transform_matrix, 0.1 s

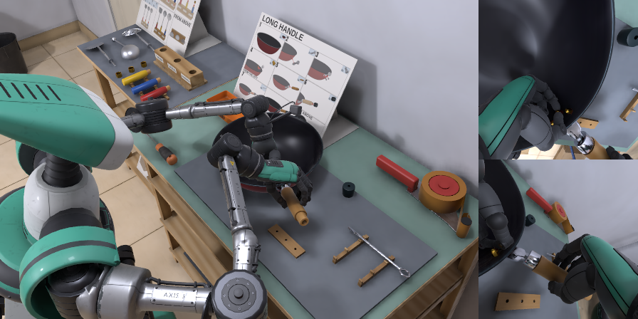R 581 -103 129, 16 -28 -95, 98 -8 19, 23, tips 12 26 124, 21 64 125, 5 65 124, -14 66 122, -28 62 109. L 590 -12 75, -17 -91 -38, -19 -35 92, 0, tips 17 -37 106, 19 -55 107, 6 -44 64, -10 -43 57, -22 -41 52. Base. Camera 262 -769 952, 21 70 -68, 93 -36 -8
right matrix: 0.131 0.978 0.162 0.581 0.956 -0.082 -0.280 -0.103 -0.261 0.191 -0.946 0.129; gripper: 0.023; thumb: 0.012 0.026 0.124; index: 0.021 0.064 0.125; middle: 0.005 0.065 0.124; ring: -0.014 0.066 0.122; little: -0.028 0.062 0.109
left matrix: 0.967 -0.185 -0.174 0.590 -0.230 -0.347 -0.909 -0.012 0.108 0.919 -0.378 0.075; gripper: 0.000; thumb: 0.017 -0.037 0.106; index: 0.019 -0.055 0.107; middle: 0.006 -0.044 0.064; ring: -0.010 -0.043 0.057; little: -0.022 -0.041 0.052
base: 0.000 0.000 0.000

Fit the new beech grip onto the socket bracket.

right matrix: 0.124 0.979 0.163 0.581 0.959 -0.076 -0.273 -0.098 -0.255 0.190 -0.948 0.127; gripper: 0.009; thumb: 0.026 0.075 0.098; index: 0.019 0.035 0.112; middle: 0.004 0.050 0.118; ring: -0.013 0.060 0.120; little: -0.028 0.060 0.109
left matrix: 0.966 -0.187 -0.180 0.588 -0.236 -0.341 -0.910 -0.017 0.108 0.921 -0.373 0.075; thumb: 0.022 -0.059 0.092; index: 0.024 -0.034 0.091; little: -0.022 -0.042 0.052
